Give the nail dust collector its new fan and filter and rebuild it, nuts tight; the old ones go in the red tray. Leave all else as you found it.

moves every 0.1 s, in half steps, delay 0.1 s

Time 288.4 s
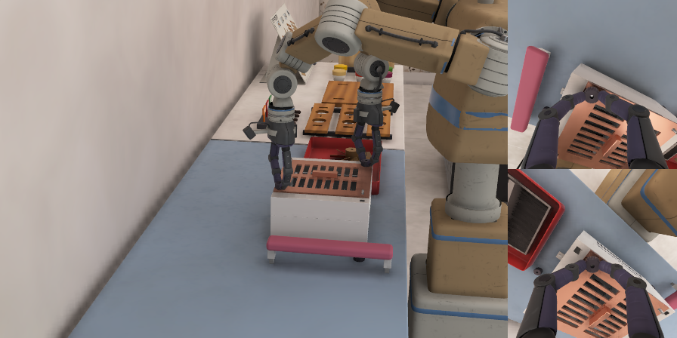C520 R574664714500600500525500403016t500484644i500516645e569567759 L520664676500600500487500599016t500516645i500483646e549568635

R502496498500614500500 L502496498500614500500e500504502
R502496498500612500500 L502498498500612500500
R502496498500596500500t500517493i500474488 L502496498502596500500t500488496i500518493e502498504
R502496498502576500500t500499500i500499500 L502496498502576500500t500499500i500500501
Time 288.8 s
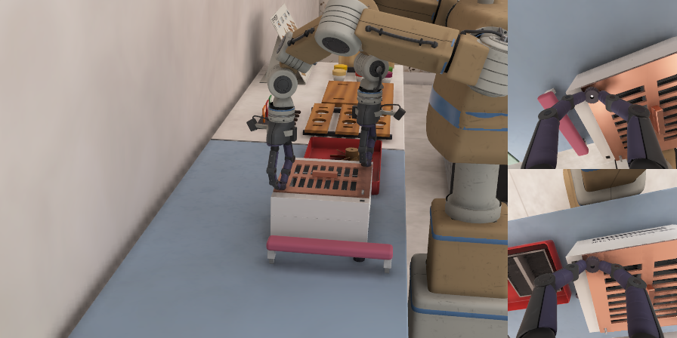C520 R574664714500600500445500416016t500484644i500516645e569569760 L520664676500600499565500576017t500516645i500483646e549567635

Rt500498500i500502500 L502498498500536500500t500502500i500498500
R502498500500488502500t500497500i500504500 L502498498500484500500t500504499i500496500
R502498500500444502500e502488498 L502498500500440500500i500496499
R502498500500410500500 L502498498500410500500
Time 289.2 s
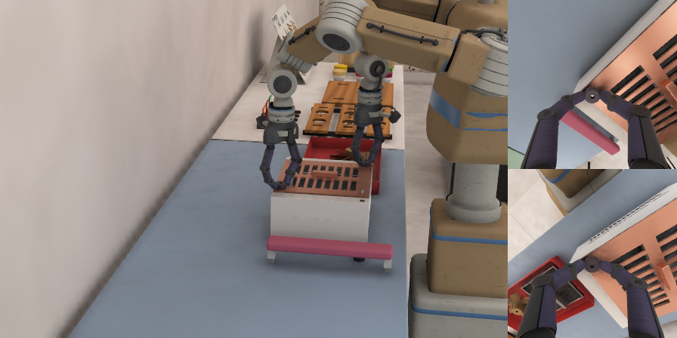C520 R574664714500600500435500424023t500480645i500519646e569569759 L519664676500600500573500569023t500520646i500480646e548568635

R502498498500394500500 L504498498500392500500t500502500i500498500
R502496498500392500500t500499500i500502500 L504496498500390500500
R504498500500390500500i500501500e502486496 L504498498500390500500t500502501i500499501
R504498500500388500500 L502498498500388500500
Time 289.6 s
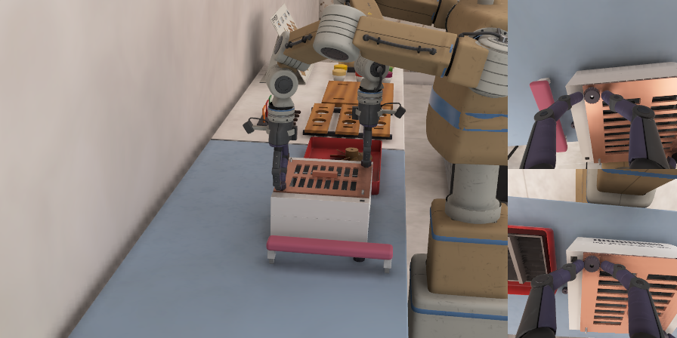C520 R574664714500600500507500400026t500479645i500521646e569566759 L520664676500600500502500600028t500522645i500478646e547572633

R502496498500388500500t500499500i500501500 L502498498500390500500i500499500
R502498500500388500500t500498501 L504498498498390500500t500501500e502512508
R502498500500388500500i500501501 L504498498498388500500e504502510
R502498500500388500500i500501501 L502496500500388500500e500498504
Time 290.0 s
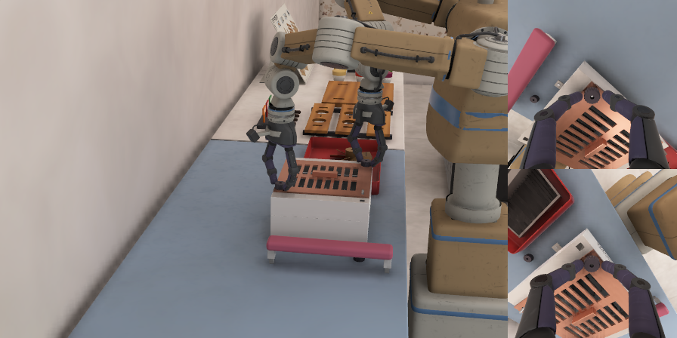C520 R574664714500600500579500439028t500477646i500522646e569564758 L520664676500600500427500569030t500524646i500477646e547575633

R502496500500388500500t500499500 L502496500500388500500e502498506
R502496498500388500500 L502496498500388500500
R502498500500388502500e502486492 L504498498500388500500e502504502
R502498500500390502500 L504498498500390500500e504498506
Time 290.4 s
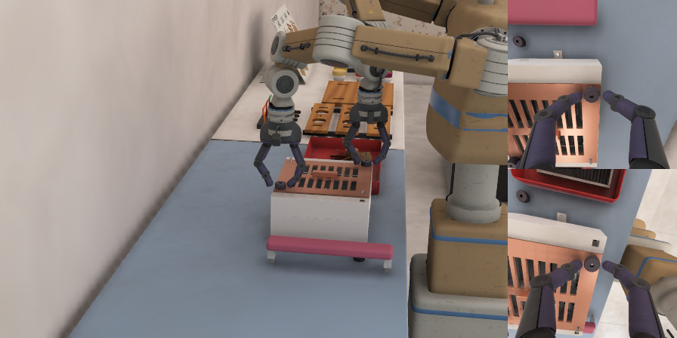C520 R574664714500600500598500518030t500476646i500523647e570561756 L519664676500600500400500491031t500524646i500477646e547575633

R502498498500390500500 L504496500500390500500e500498504
R502498500500388500500 L504498498500388500500e500504502
R502496500500390500500 L502498498500390500500e504506506
R504498500500388500500 L502498498500388500500e502500504
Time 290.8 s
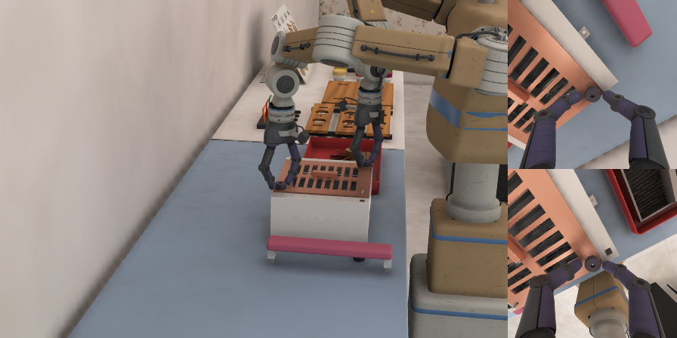C520 R574664714500600500552500586030t500476646i500523647e571558754 L520664676500600500440500420031t500524646i500477646e547575633

R502498498500390500500 L504496500500390500500e502500506
R502496500500390500500 L504496498500390500500e504506506
R502496500500390500500 L504498498500388500500e500504504
R502498500500392500500 L502498498500392500500e500502504
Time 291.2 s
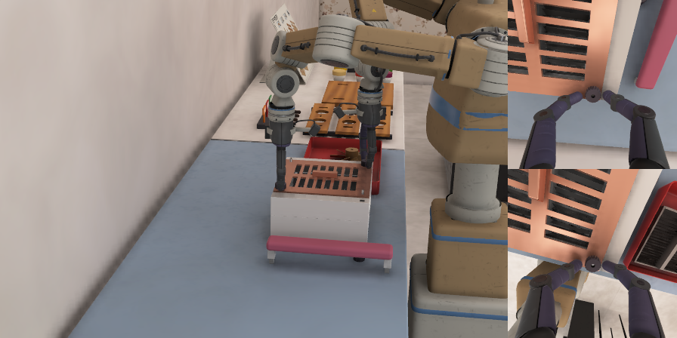C520 R574664714500600500471500596030t500476646i500523647e572556752 L520664676500600500520500402031t500524646i500477646e547575633

R502498498498390500500 L502496500500392500500e502498506
R504498500500388500500 L504498500500388500500
R502496500500390500500t500504500i500495500 L502496498500388500500t500495500i500504500e500512502
R502498500500390500500 L502498496500390500500
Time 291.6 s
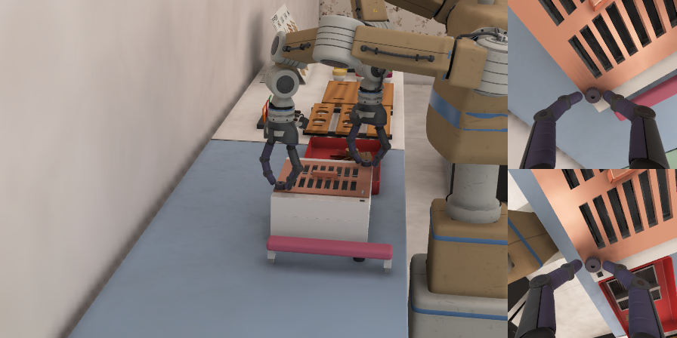C520 R574664714500600500410500544030t500476646i500523647e573553751 L520664676500600500585500448031t500524646i500477646e547576633

R502498498500412500500t500504500i500494500 L504498498500414500500
R502498500500458500500t500504500i500495500 L504498498500458500500t500495500i500504500
Rt500503499i500494498 Lt500499500i500504500
Rt500516493i500475488 Lt500495498i500506498
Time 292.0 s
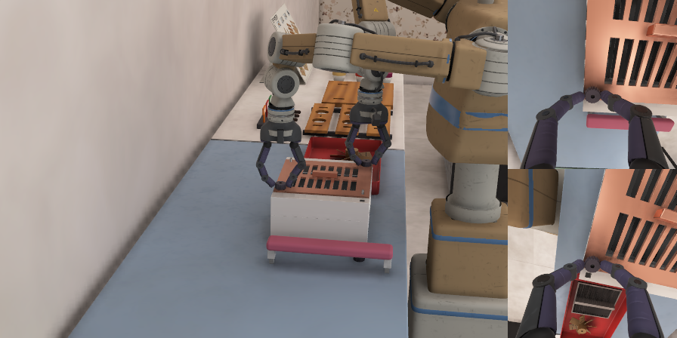C520 R574664714500600500400500495021t500481646i500519647e573552750 L520664676501600500600499496022t500519646i500481646e546578633

R502498498500500500500t500527486i500459475 Lt500482492i500525489
Rt500529484i500457472 Lt500470484i500540475
R504496500500524500500t500529484 L504496500500524502500t500468482i500542472
R504496498500570500500i500458473e498504506 L504496500500570502500t500468482i500542472
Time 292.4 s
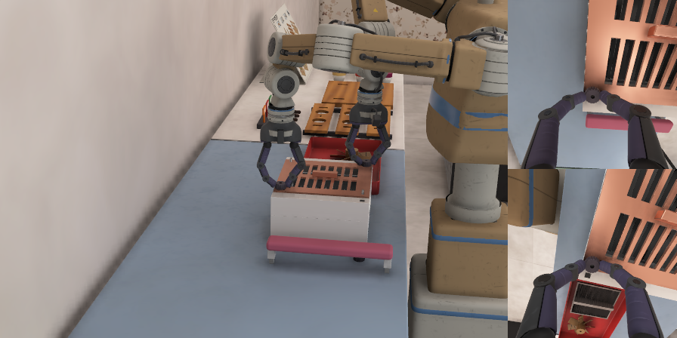C520 R574664714500600500400500497017t500483645i500516646e573553750 L520664676500600500600500494017t500517645i500484645e546578632

R504496498500602500500 L502496500500602500500t500469483i500541473
R504496500500610500500t500528485 L502496500500610500500i500541474e506476510
R502496500500612500500 L502496500500612500500
R502496498500612500500 L502496500500612500500
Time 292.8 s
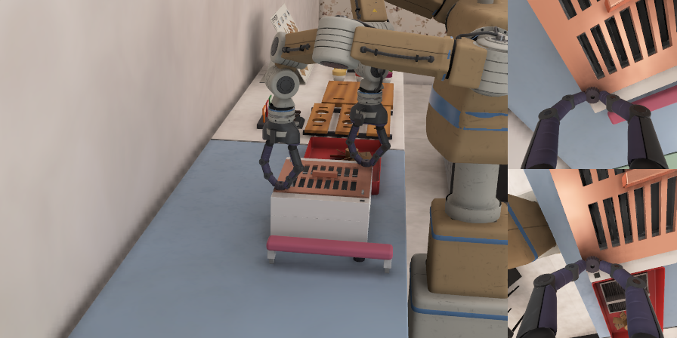C520 R574664714500600500424500565016t500483644i500516646e572555752 L520664676500600500569500428016t500517645i500484645e547573633

R504496498500610500500e498510510 L502496500500610500500
R504496498500610500500 L502496500500608500500t500470484i500540475
R504496498500612500500 L502496500500612500500
R502496498500610500500 L502496500500612500500
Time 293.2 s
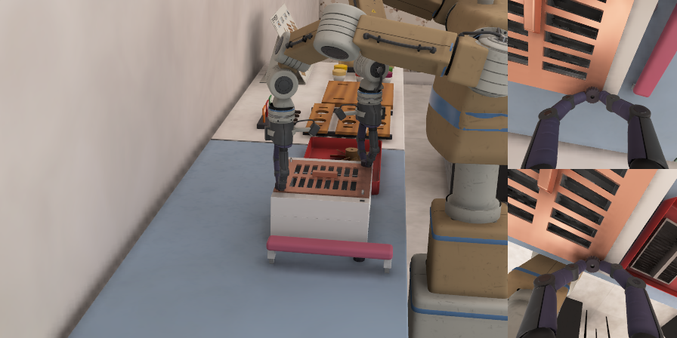C520 R574664714500600500498500600016t500483644i500516646e571558754 L520664676500600500493500400016t500517645i500484645e548569635

R502496498500610500500e498508508 L502496500500610500500e502496504
R504496498500612502500 L502496498500610500500e500504502
R504496498500610500500 L502496498500608500500e500504502
R502496498500610500500 L502496500500610500500e500504502
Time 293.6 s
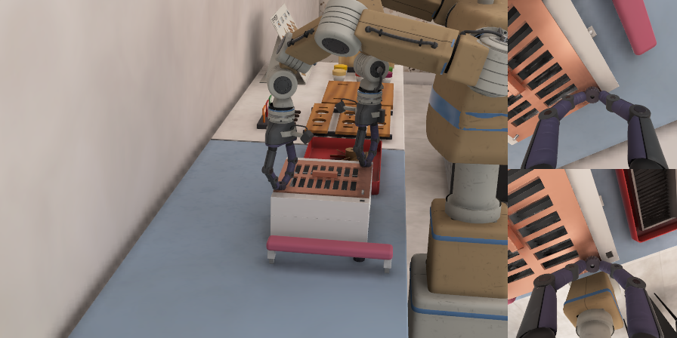C520 R574664714500600500572500569016t500483645i500516646e570560755 L520664676500600500421500438016t500517645i500484645e548568635

R502496498500612500500 L502496500500612500500t500472485e502502506
R504496498500612500500 L502496498500612500500i500540475e500502502
R502496498500610500500 L502496498500610502500e500502502
R502496498500610500500 L502496500500610502500i500539476e500504502
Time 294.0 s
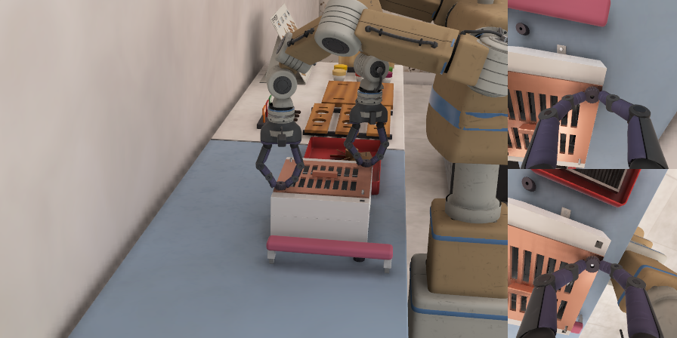C520 R574664714500600500600500492016t500483645i500516646e570563757 L520664676500600500402500517016t500517645i500484645e548568635

R502496498500612500500 L502496500500612500500
R502496498500610500500 L502496498500610500500e502500504
R502496498500610500500 L502496500500610500500e498506498
R502496498500610500500i500459474 L502496500500610500500e498508500
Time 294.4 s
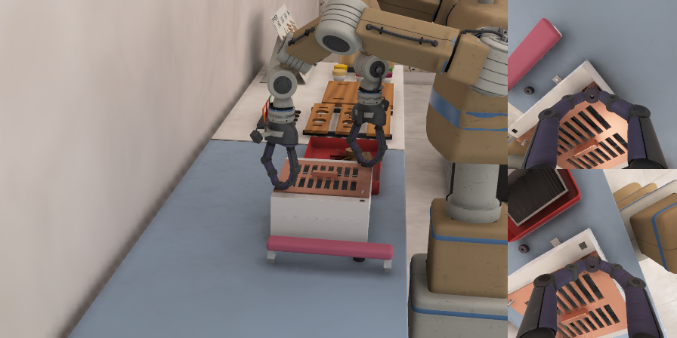C520 R574664714500600500561500421016t500483645i500516646e569565758 L520664676500600500447500585016t500517645i500484645e548568635

R502496498500612500500 L502496498500612500500
R502496498500610500500 L502496500502610500500e500504502
R502496498500612500500 L502496500500612500500e500506502
R502496498502612500500 L502496498500612500500e500504502
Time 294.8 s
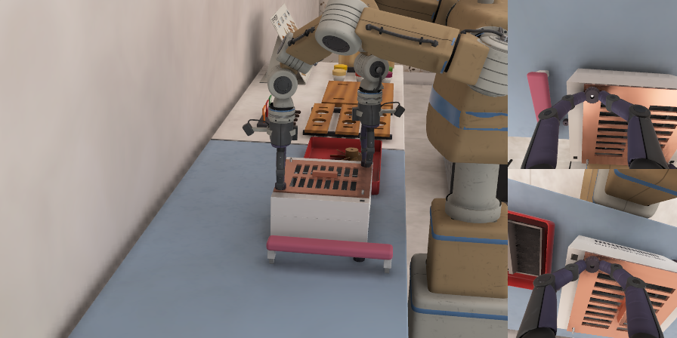C520 R574664714500600500482500402016t500483645i500516646e569568760 L520664676500600500527500596016t500516645i500484645e548568635

R502496498500600500500t500515494i500477490 L502496500500600500500t500485494i500522490
R502496498500576500500t500499500i500499500 L502496500500578500500t500499500i500500501
Rt500498500i500502500 L502496500502536500500t500502500i500498500
R504496500500486500500t500497500i500504500 L502496500502484500500t500504500i500496500
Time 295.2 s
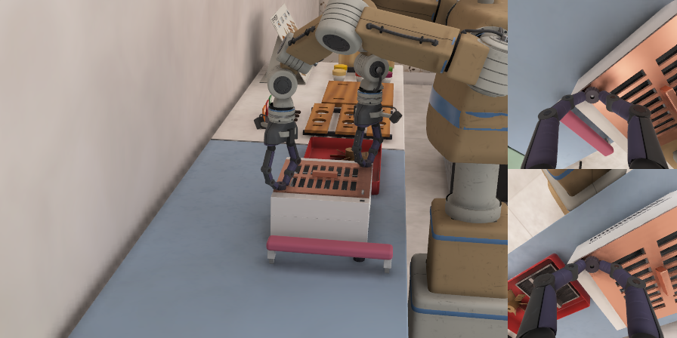C520 R574664714500600500427500432019t500481645i500517647e568570760 L520664676500600499580500560019t500518646i500482646e549566636

R502498500500442500500t500498500e502488498 L502498498500440500500
R502498500500410500500 L502498498500410500500
R502498500500392500500i500502500 L504498498500394500500t500502500i500498500
R502496500500390502500t500499500i500503500 L504498498500390500500i500498500
